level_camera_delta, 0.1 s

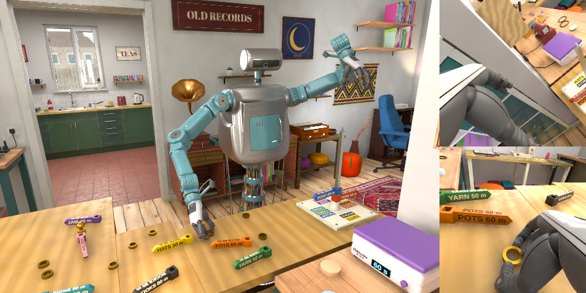R -51 561 828, 52 84 -14, -26 -1 -97, 16, tips 17 24 106, 17 66 108, 6 43 74. L 594 64 1183, 0 100 0, -41 0 91, 96, tips 15 12 123, 21 -106 124, 4 -106 125. Base. Camera 559, -1 26 97, 100 3 0

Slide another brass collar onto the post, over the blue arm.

R500488500500500500484t500504499i501496498m500500497 L500500500 B500500500
